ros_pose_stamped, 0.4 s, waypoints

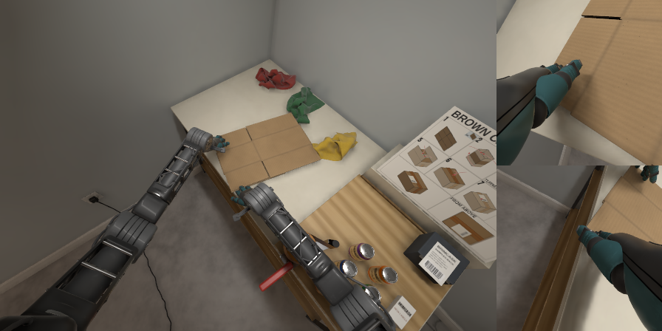R 425 40 836, -27 -20 -94, 77 55 -34, 32, tips 56 104 74, 27 144 97, 4 158 96, -17 145 98. L 647 232 819, -23 0 -97, -97 0 23, 30, tips 55 -104 74, 27 -144 96, 9 -154 97, -17 -145 97. Base. Head 10 62. Camera 224 11 1597, 46 8 -88, 17 -98 0
right_pose: {position: {x: 0.4249, y: 0.0399, z: 0.8363}, orientation: {x: -0.451, y: -0.876, z: 0.154, w: 0.078}}
right_gripper: {position: 0.0317}
right_thumb: {thumb_x: 0.0556, thumb_y: 0.1039, thumb_z: 0.0743}
right_index: {index_x: 0.0271, index_y: 0.1436, index_z: 0.0970}
right_middle: {middle_x: 0.0044, middle_y: 0.1575, middle_z: 0.0962}
right_ring: {ring_x: -0.0173, ring_y: 0.1448, ring_z: 0.0977}
left_pose: {position: {x: 0.6466, y: 0.2321, z: 0.8191}, orientation: {x: 0.703, y: -0.702, z: -0.081, w: 0.081}}
left_gripper: {position: 0.0299}
left_thumb: {thumb_x: 0.0555, thumb_y: -0.1041, thumb_z: 0.0741}
left_index: {index_x: 0.0266, index_y: -0.1436, index_z: 0.0963}
left_middle: {middle_x: 0.0087, middle_y: -0.1543, middle_z: 0.0973}
left_ring: {ring_x: -0.0172, ring_y: -0.1445, ring_z: 0.0974}
base: {forward: 0.0000, left: 0.0000, turn_left: 0.000}
head: {pan: 0.174, tilt: 1.082}

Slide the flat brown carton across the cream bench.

right_pose: {position: {x: 0.3908, y: 0.0738, z: 0.8402}, orientation: {x: -0.406, y: -0.897, z: 0.159, w: 0.072}}
right_gripper: {position: 0.0299}
right_thumb: {thumb_x: 0.0552, thumb_y: 0.1040, thumb_z: 0.0744}
right_index: {index_x: 0.0272, index_y: 0.1428, index_z: 0.0979}
right_middle: {middle_x: 0.0042, middle_y: 0.1541, middle_z: 0.1015}
right_ring: {ring_x: -0.0175, ring_y: 0.1443, ring_z: 0.0984}
left_pose: {position: {x: 0.6178, y: 0.2456, z: 0.8304}, orientation: {x: 0.707, y: -0.689, z: -0.113, w: 0.115}}
left_gripper: {position: 0.0295}
left_thumb: {thumb_x: 0.0554, thumb_y: -0.1040, thumb_z: 0.0750}
left_index: {index_x: 0.0264, index_y: -0.1444, index_z: 0.0959}
left_middle: {middle_x: 0.0045, middle_y: -0.1528, middle_z: 0.1023}
base: {forward: -0.0001, left: -0.0002, turn_left: 0.000}
